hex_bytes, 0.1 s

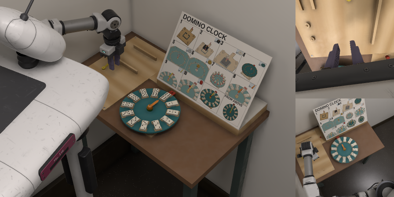R -159 1331 1542, 0 100 -1, 57 0 82, 26. Base. Camera 1422, -1 70 71, 100 2 0

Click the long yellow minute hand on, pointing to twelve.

90E8668097FF8007D2C3B800800800
